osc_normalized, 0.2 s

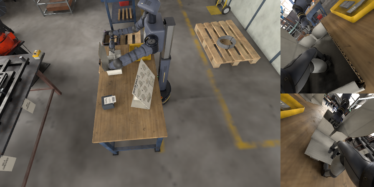R 510 -246 0, 2 17 -99, 9 98 17, 24, tips 16 20 106, 17 74 108, 6 44 75, -10 40 66, -21 39 60. L 480 52 -8, 0 -3 -100, -5 100 -3, 0, tips 34 -66 100, 20 -42 63, 5 -40 64, -10 -37 59, -22 -38 54. Base. Camera 185 1219 1280, 2 -53 -85, -100 6 -6

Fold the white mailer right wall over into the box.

[0.001, 0.037, 0.037, 0.020, -0.006, -0.003, 0.48, 0.000, 0.000, 0.000, 0.000, 0.000, 0.000, 0.000, 0.000, 0.000, 0.000, 0.000, 0.000, 0.000, 0.000, 0.000, 0.000, 0.000, 0.000, 0.000, 0.000, 0.000, 1.00, 0.000, 0.000, 0.000, 0.000, 0.000, 0.000, 0.000, 0.000, 0.000, 0.000, 0.000, 0.000, 0.000, 0.000, 0.000, 0.000, 0.000, 0.000]
